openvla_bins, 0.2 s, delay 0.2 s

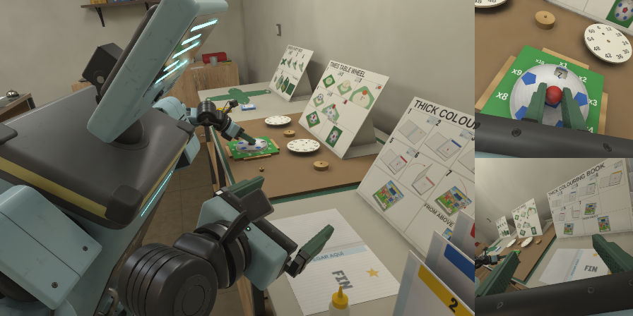R 71 70 453, 65 -24 72, 72 51 -48, 110. L 51 -70 1251, 76 42 49, 36 35 -86, 23. Base. Camera 520, -9 -90 -42

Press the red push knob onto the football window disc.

128 128 128 128 128 128 255 128 128 128 128 128 128 27 128 128 128
